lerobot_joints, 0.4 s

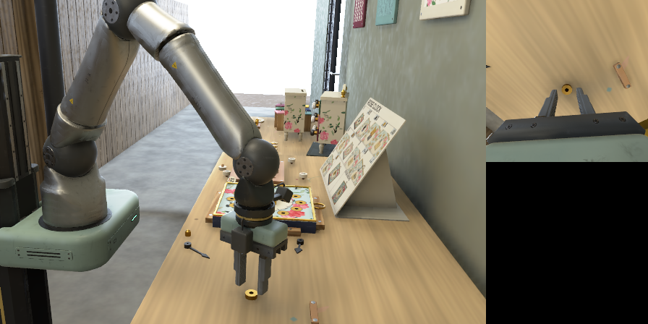R joints 31 31 3 105 -2 44 -87, 480 -243 31, 0 0 -100, 86 -50 0, 37. Torso joints 475. Base. Camera 519 -937 453, -8 96 -28, 100 9 3
{"j1.pos": 31.2, "j2.pos": 31.3, "j3.pos": 2.9, "j4.pos": 105.4, "j5.pos": -2.1, "j6.pos": 43.6, "j7.pos": -87.1, "grip.pos": 34, "t1.pos": 474.6, "forward.pos": 0.0, "left.pos": 0.0, "turn_left.pos": 0.0}

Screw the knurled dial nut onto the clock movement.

{"j1.pos": 30.9, "j2.pos": 32.7, "j3.pos": 2.8, "j4.pos": 105.9, "j5.pos": -2.2, "j6.pos": 41.8, "j7.pos": -86.7, "grip.pos": 34, "t1.pos": 474.6, "forward.pos": 0.0, "left.pos": -0.2, "turn_left.pos": 0.0}
